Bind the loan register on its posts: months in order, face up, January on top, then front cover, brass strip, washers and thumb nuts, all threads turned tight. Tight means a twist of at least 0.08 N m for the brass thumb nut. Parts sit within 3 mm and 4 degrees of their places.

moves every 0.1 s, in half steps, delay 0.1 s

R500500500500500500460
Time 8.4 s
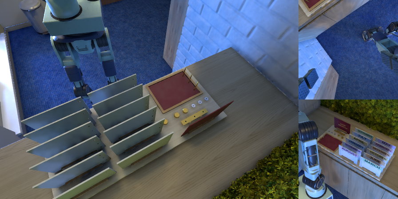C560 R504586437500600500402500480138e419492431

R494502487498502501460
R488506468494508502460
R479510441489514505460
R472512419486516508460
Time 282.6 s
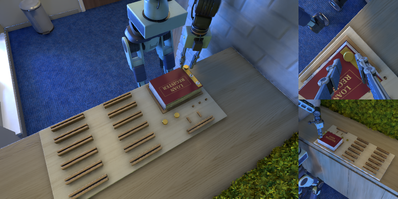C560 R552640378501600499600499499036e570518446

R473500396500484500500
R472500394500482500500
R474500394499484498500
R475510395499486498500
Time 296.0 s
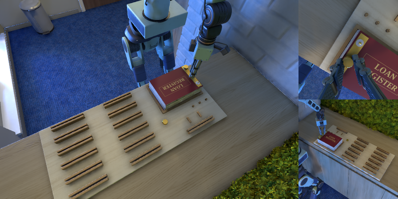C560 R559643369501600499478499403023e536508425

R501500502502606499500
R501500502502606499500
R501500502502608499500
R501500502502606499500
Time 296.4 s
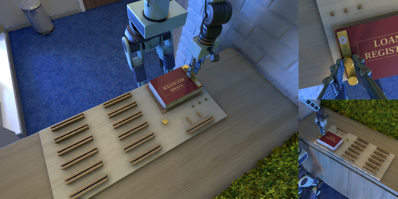C560 R559643369500600498410500457023e542508427

R499500503501608497500
R499500503501604497500
R499500503501606497500
R501500502501608497500
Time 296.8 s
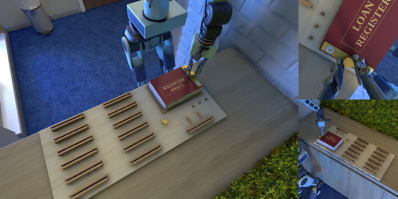C560 R559643369500600499406501535023e546509429

R501500502502606499500
R499502503500606500500
R499502503500606500500e535512516
R498502501502606499500
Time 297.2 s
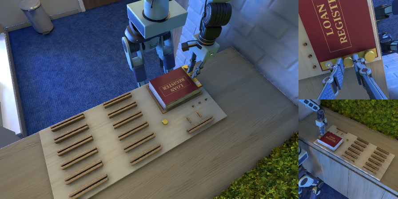C560 R559643369501600499452501588023e552511432

R498502501500606500500
R498502501500606500500
R498502501503608501500
R498502501503608501500
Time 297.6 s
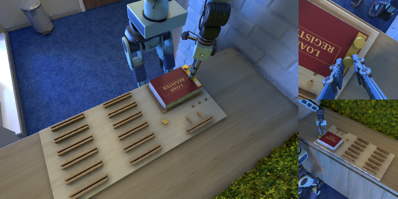C560 R559643369501600499529501596023e560514435

R498502501501604502500
R498502501500602500500e548530516
R498502501500576500500
R498502501501548502510
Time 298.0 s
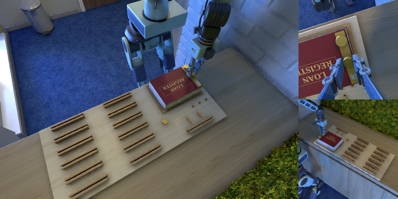C560 R559643369501600499593499538023e569519438

R498502501502522499500
hold
R500500500500500500500
R500500500501492502500
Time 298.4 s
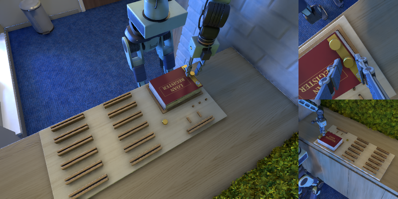C560 R559643370502600499599499515033e572521439

R500500500500456500500
R499500498500416500500
R499498498498396501500
R502498499498394501500
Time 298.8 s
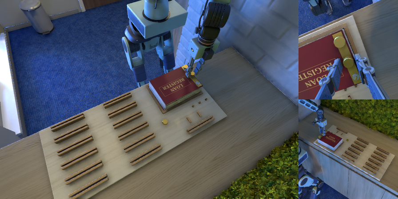C560 R559643370501600500589499546033e568519437

R501500502500394500500
R500500500500392500500
R500500500500394500500
R500498500500396500500
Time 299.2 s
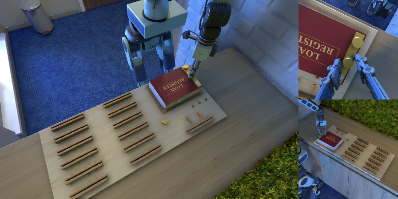C560 R559643370501600499537501593033e559514434

R500498500500396500500
R500500500499394498500
R500500500500392500500
R500500500500394500500
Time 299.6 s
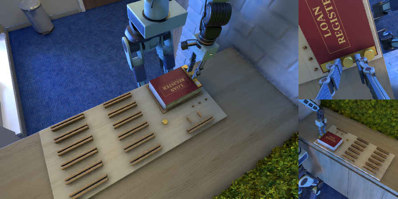C560 R559643370501600499450501587033e551510431

R502500499500394500500e479496492
R500500500500396500500
R500500500500396500500
R500500500500394500500
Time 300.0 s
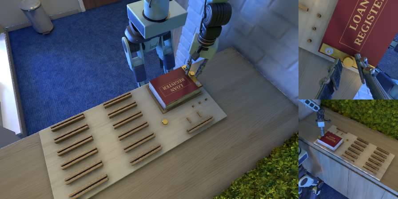C560 R559643370501600499403501525033e545509429

R500500500500394500500
R500500500500396500500
R500500500500394500500
R500498500500396500500
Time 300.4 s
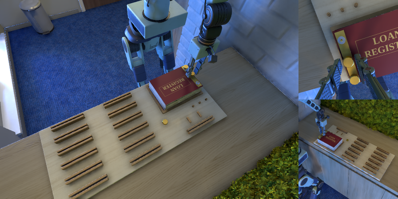C560 R559643370501600499415500447033e540508426

R502498499500394500500
R500500500500394500500
R500502500500394500500
R500500500499396498500
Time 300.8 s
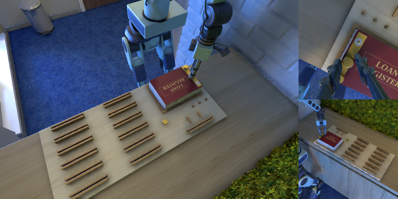C560 R559643370501600500479500402033e536508424

R500500500499396498500e488498497
R500500500498394501500
R501500502498394501500
R500500500500394500500
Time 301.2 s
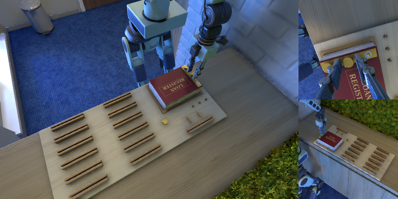C560 R559643369501600499547499412033e533508423

R500500500500396500500
R500500500500400500500
R500500500500424500500
R500500500500454500500
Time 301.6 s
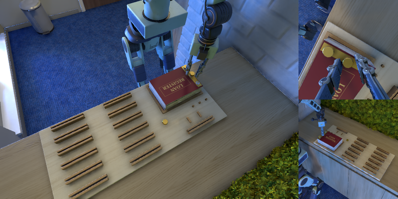C560 R559643370501600499596499473033e529508421

R500500500500476500500
hold
hold
R500500500499502498467
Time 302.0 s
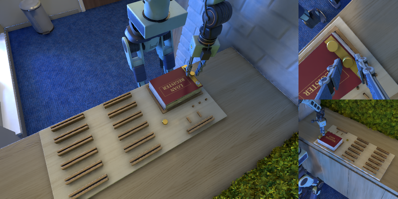C560 R559643370501600500600499504033e528508420

hold
R500500500500500500500
hold
hold
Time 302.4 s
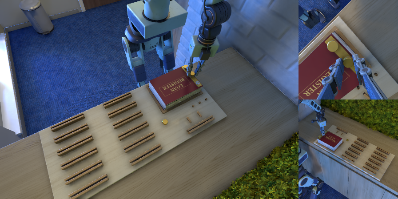C560 R559643370501600499600499503024e528508420

hold
hold
hold
R502500499500544500500
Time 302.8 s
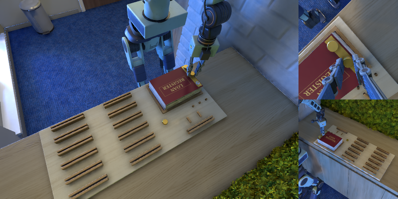C560 R559643370501600499600499503023e528508420

R502500499500590500500
R502500499500606500500
R500500500500608500500
R500500500502606499500
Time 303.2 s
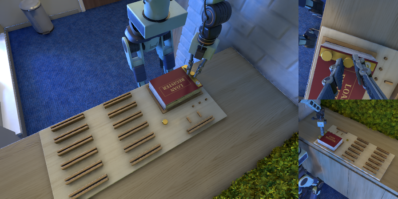C560 R559643370501600499583498444023e530508422

R500500500502606499500
R500500500502606499500
R500500500503606501500e524502509
R500500500503608501500
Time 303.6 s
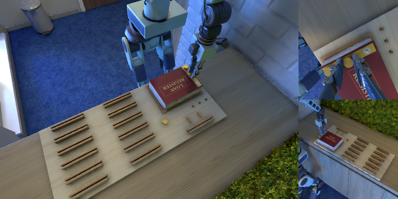C560 R559643369501600499528498404023e533508423

R500500500502604499500
R498500501502604499500
R499500503502604499500
R499500503502606499500
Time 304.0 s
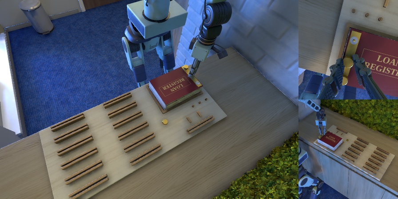C560 R559643369501600498442499419023e538508426

R499500503502608499500
R499500503502606499500
R499500503502608499500e527504508
R499500503501606497500
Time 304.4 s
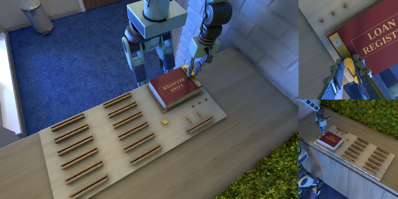C560 R559643369500600498401500486023e542509428

R499500503501606497500
R499502503502608499500
R501502502502606499500
R501502502500606500500
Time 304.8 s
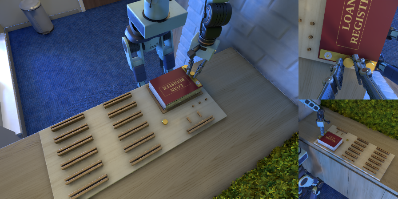C560 R559643369501600499422501562023e548510429

R501502502500606500500
R501502502500606500500e535512516
R501502502500606500500
R501502502500604500500
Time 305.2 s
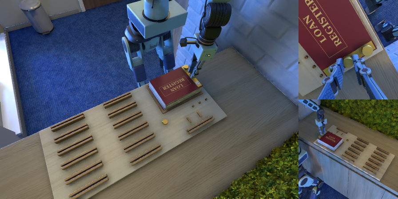C560 R559643369501600499490501600023e554512432

R500502500502606499500
R500502500502606499500
R500502500500606500500e546524517
R500502500500604500500
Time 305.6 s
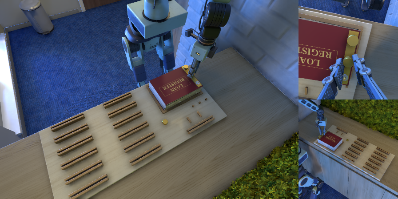C560 R559643369501600499565500576023e562515435

R498502501500602500500
R498502501500578500500
R498502501500548500510
R498502501500524500500
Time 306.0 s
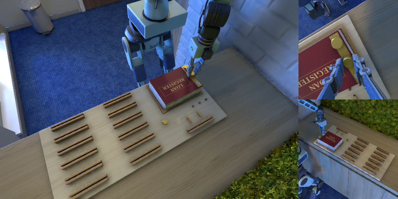C560 R559643370501600499598499522023e571520439

hold
R499500498
R500500500500492500500
R500500500500454500500
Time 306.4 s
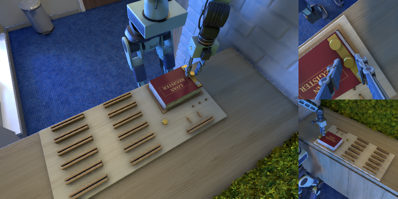C560 R559643370501600499599499516034e572521439

R500500500500416500500
R500498500500398500500
R502498499500394500500
R502500499500394500500
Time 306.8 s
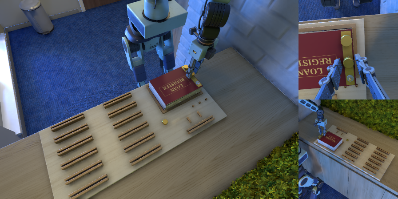C560 R559643370501600499570500571034e565517437

R500500500500396500500
R500500500500394500500
R500498500498392501500
R500500500498392501500
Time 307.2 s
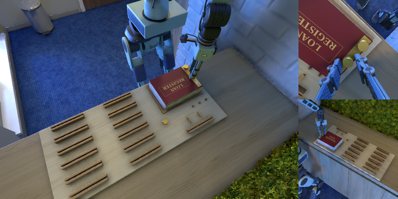C560 R559643370501600499509500600034e557513433

R500500500500396500500
R500500500500396500500e476494489
R500500500500396500500
R500500500500396500500
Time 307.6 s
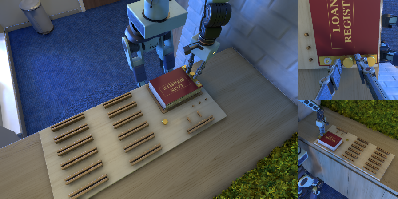C560 R559643369501600499434501575034e550510430

R500498500500392500500
R500500500500394500500
R500500500500396500500
R500500500500396500500
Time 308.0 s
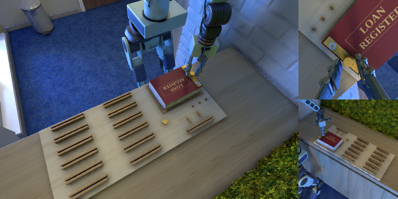C560 R559643370501600499400501495034e544509428

R500500500500394500500
R500500500500394500500
R502500499500392500500
R500500500500394500500
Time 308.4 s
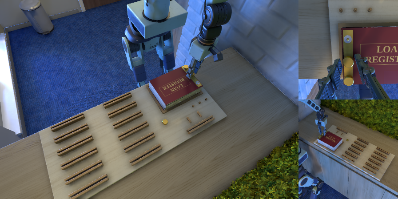C560 R559643370501600499434500425034e539508426

R500500500500394500500e487498495
R500500500500394500500
R500500500498394501500
R500500500498394501500
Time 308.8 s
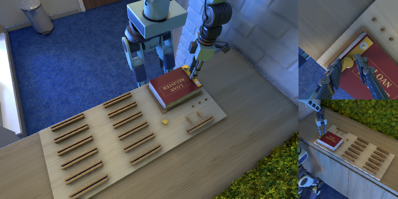C560 R559643369501600499508499400034e536508424

R500500500500394500500
R500500500500392500500
R500500500500394500500
R500498500500394500500
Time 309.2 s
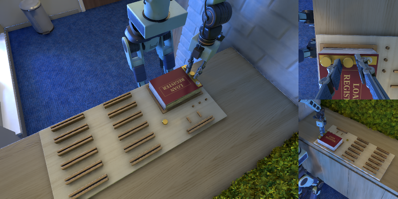C560 R559643369501600499571499430034e532508422

R500500500500398500500
R500500500499424498500
R500500500499452498500
R500500500500478500500
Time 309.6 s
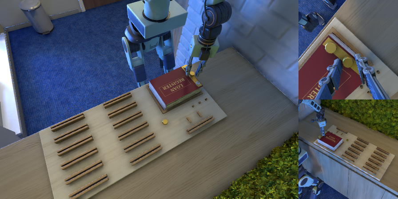C560 R559643369501600499600499498034e528508420

hold
hold
R500500500500502500466
hold
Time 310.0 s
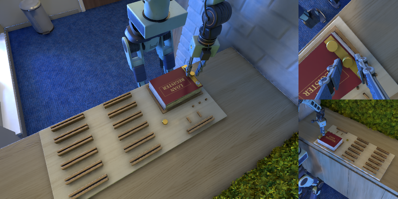C560 R559643369501600499600499504034e527508420

R500500500500500500500
hold
hold
hold
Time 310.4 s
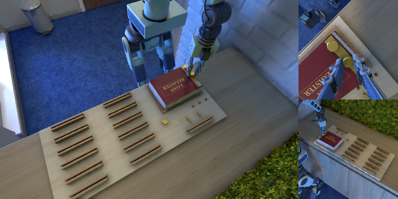C560 R559643369501600499600499503024e527508420

hold
hold
R502500499500544500500
R502500499500590500500e521498513
R502500499500606500500
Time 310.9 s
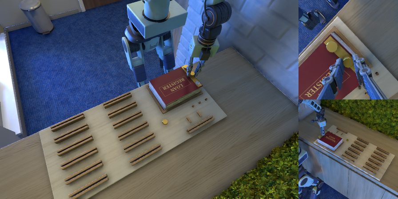C560 R559643369501600499600499491024e528508420

R500500500500604500500
R500500500502606499500
R500500500502606499500
R500500500500604500500
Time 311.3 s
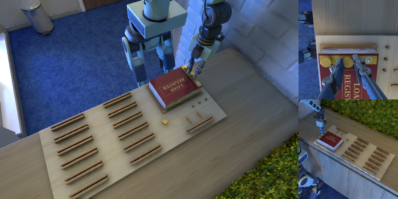C560 R559643369501600499570499428024e532508422

R500500500500604500500
R500500500502606499500
R500500500502608499500
R500500500502608499500
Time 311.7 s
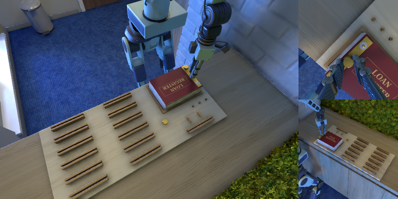C560 R559643369501600499488499401024e536508424

R501500502502606499500
R501500502502606499500e525504509
R501500502502606499500
R501500502502606499500
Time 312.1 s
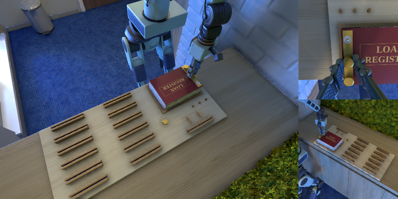C560 R559643369501600498420500440024e540508426

R500500500502606499500
R499500503501606497500
R499500503501604497500
R501500502502608499500
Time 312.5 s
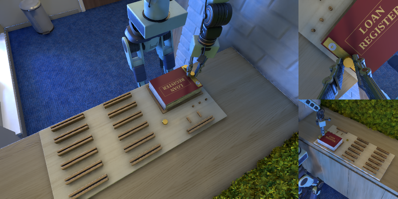C560 R559643369500600499401501516024e545509428

R501500502502608499500
R501500502500604500500
R501500502500604500500e533510516
R499500503500604500500
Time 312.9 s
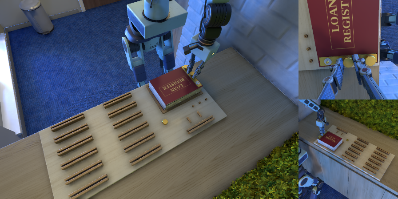C560 R559643369501600499444501583024e550511430

R500500500500606500500
R500500500500606500500
R500502500500606500500
R498502501500604500500
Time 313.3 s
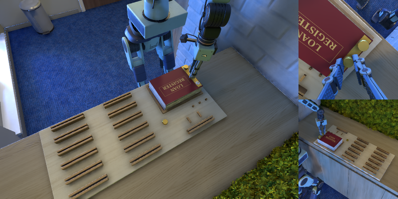C560 R559643369501600499520501598024e558513434

R498502501500606500500
R498502501502606499500e548528516
R498502501502602499500
R498502501501578502500
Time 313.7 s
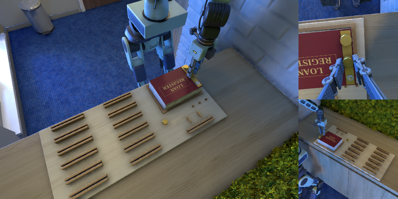C560 R559643369501600499578500562024e567518437

R498502501501548502510
R498502501500524500509
hold
hold
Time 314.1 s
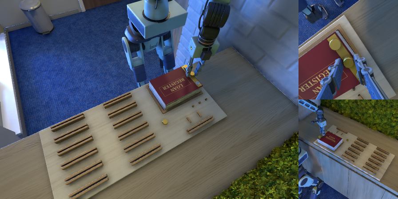C560 R559643370501600499599499516029e572521439

R500500500501492502500
R500500500501454502500
R500500500500414500500
R499498498500398500500
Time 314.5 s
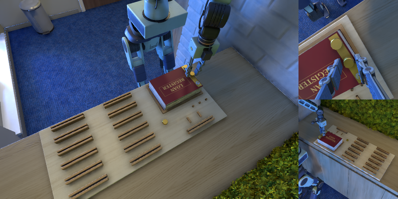C560 R559644370501600499596500529033e571521439

R500498500500394500500
R502500499500396500500
R500500500500394500500
R500498500500392500500
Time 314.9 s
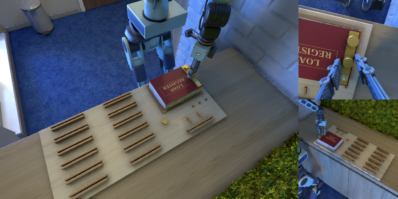C560 R559644370501600499547500588033e561515435

R500498500500396500500
R500500500500396500500
R502500499500396500500
R500500500500394500500
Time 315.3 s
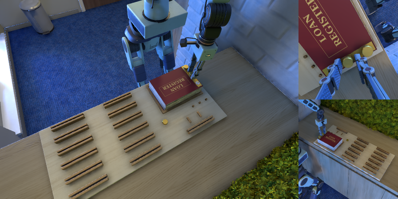C560 R559643370500600499469501595033e553511432

R500500500500394500500
R500500500500396500500
R500500500500392500500e479494492
R500500500500392500500
